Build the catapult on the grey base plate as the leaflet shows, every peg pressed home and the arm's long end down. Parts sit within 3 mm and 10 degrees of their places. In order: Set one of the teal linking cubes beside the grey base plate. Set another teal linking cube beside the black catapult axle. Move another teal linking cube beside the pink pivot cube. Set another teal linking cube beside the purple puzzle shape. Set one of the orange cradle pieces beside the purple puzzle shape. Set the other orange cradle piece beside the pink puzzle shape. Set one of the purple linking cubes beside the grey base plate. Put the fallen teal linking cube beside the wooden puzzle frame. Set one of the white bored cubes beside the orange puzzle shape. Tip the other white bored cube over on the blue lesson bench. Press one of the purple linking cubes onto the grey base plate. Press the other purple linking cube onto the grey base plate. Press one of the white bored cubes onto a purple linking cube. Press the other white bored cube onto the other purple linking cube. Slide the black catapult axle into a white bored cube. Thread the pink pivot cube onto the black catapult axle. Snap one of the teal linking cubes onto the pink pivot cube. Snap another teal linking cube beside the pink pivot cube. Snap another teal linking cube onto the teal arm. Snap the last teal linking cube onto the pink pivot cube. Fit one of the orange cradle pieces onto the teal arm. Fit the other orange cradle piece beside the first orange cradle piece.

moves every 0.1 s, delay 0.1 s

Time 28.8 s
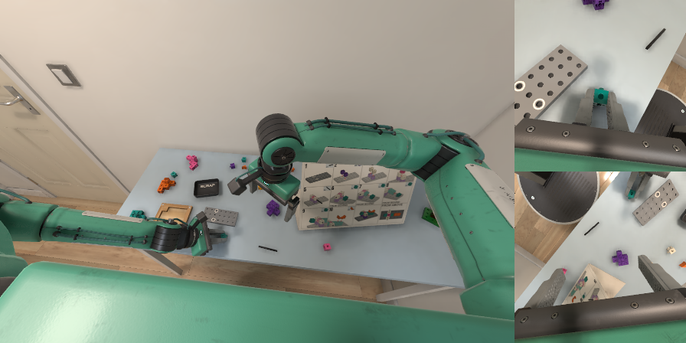C550 R507610313500600500428500569110e598574320 L468674313565572525535501406019e354586290 E506550

R501499499500500500460
R501499499500500500460
R501500499500500500460
R501500499500500500470 L500499499
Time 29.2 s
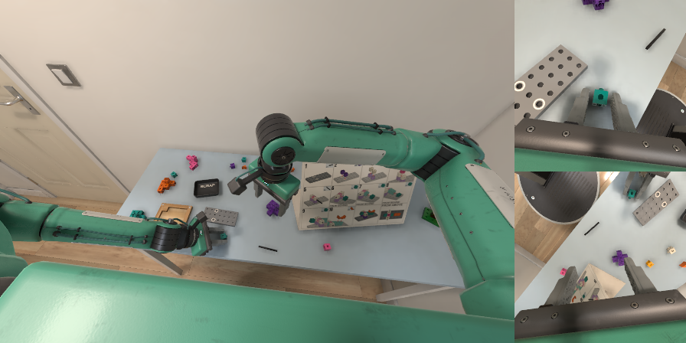C550 R507610313500600500428500569062e598573320 L468674313565572525535501406032e354586290 E506550

hold
R501497499 L500498499
R505486500501504501500e506477500 L497493497
R510473501501509501500e513466499 L493488495
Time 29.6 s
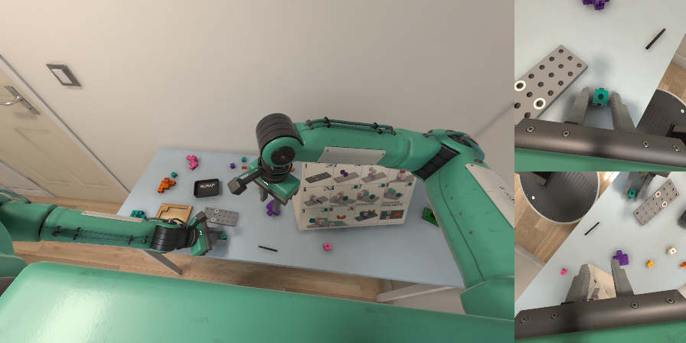C550 R507610313500600500428500569032e598573320 L468674313565572525535501406032e354585290 E506550

R518458503502515502500e518475494 L491485495
R524450506502520503500e522480491 L492486495
R531449509502526503500e528476487 L496492498
R535451511502530504500
